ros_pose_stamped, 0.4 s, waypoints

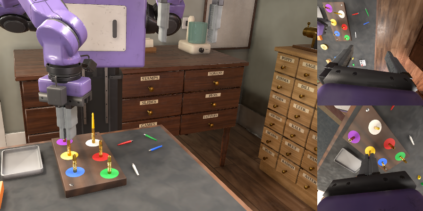R 536 -77 876, 0 0 -100, 41 91 0, 4. L 563 168 1091, 0 0 -100, 0 100 0, 94. Camera 1166 -35 1179, -91 23 -36, 22 97 5
right_pose: {position: {x: 0.5365, y: -0.0772, z: 0.8760}, orientation: {x: 0.212, y: 0.977, z: -0.001, w: 0.002}}
right_gripper: {position: 0.0041}
left_pose: {position: {x: 0.5628, y: 0.1683, z: 1.0910}, orientation: {x: 0.000, y: 1.000, z: 0.000, w: 0.000}}
left_gripper: {position: 0.0940}

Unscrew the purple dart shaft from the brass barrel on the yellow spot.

right_pose: {position: {x: 0.5356, y: -0.0770, z: 0.8757}, orientation: {x: -0.315, y: 0.949, z: -0.001, w: 0.000}}
right_gripper: {position: 0.0000}
left_pose: {position: {x: 0.5623, y: 0.1682, z: 1.0912}, orientation: {x: 0.000, y: 1.000, z: 0.000, w: 0.000}}
